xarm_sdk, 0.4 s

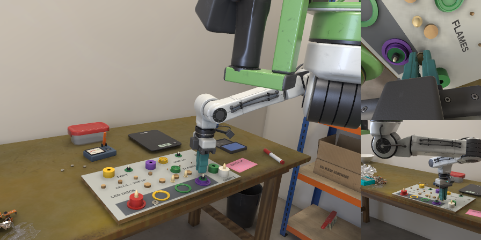R 715 -164 787, 0 0 -100, 82 -57 0, 10. Camera 247 626 1234, 56 -77 -29, -79 -60 7
arm.set_servo_cartesian([714.5, -164.5, 786.7, 179.9, 0.1, 54.9])
arm.set_gripper_position(93)

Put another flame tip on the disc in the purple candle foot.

arm.set_servo_cartesian([688.8, -136.7, 809.1, 180.0, 0.1, 54.9])
arm.set_gripper_position(66)
